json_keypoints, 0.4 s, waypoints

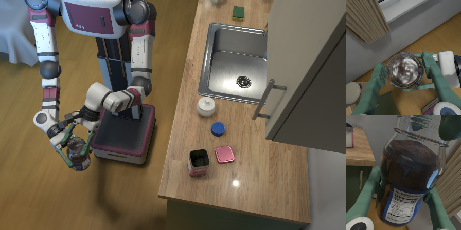R 608 77 1067, 52 84 -15, 85 -51 11, 75. L 604 82 1164, 64 -34 -69, -39 -92 9, 68. Camera 1024 475 2162, -52 -6 -85, -18 98 3
{"right": {"points": [545.6, -24.0, 1084.6, 568.0, 100.9, 1061.9, 648.6, 52.6, 1072.3]}, "left": {"points": [527.4, 122.4, 1247.0, 586.6, 41.8, 1167.4, 620.8, 122.3, 1159.8]}}

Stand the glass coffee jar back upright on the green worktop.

{"right": {"points": [545.4, -24.2, 1085.5, 571.8, 98.4, 1063.2, 644.5, 54.8, 1072.7]}, "left": {"points": [527.1, 122.4, 1247.4, 590.1, 50.7, 1167.0, 616.7, 113.5, 1161.0]}}
